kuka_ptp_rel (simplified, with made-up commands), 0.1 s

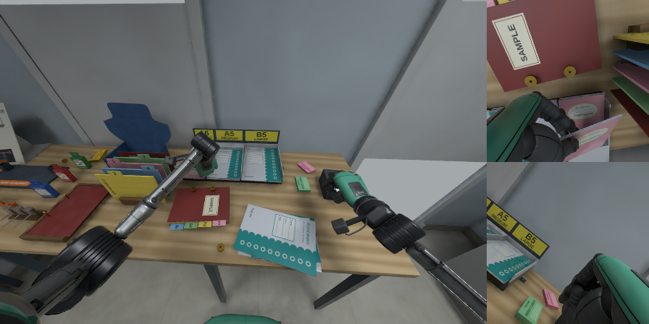R joints -19 50 -2 130 -2 -28 48, 475 -247 996, 62 10 -77, 76 13 63, 0, tips 21 44 80, 18 48 125, 6 44 75, -10 40 66, -22 39 60. L joints 39 20 -36 92 7 -94 -119, 598 215 982, 82 48 -32, 26 19 95, 0, tips 15 -38 125, 23 -53 126, 6 -53 125, -10 -43 56, -22 -42 51. Torso joints 337. Base. Head 3 38. Camera 105 4 1403, 76 4 -65, 5 -100 0

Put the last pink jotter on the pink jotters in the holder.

L: PTP_REL {A1 0.50, A2 -0.70, A3 -0.01, A4 -1.11, A5 -0.43, A6 -0.50, A7 0.95}
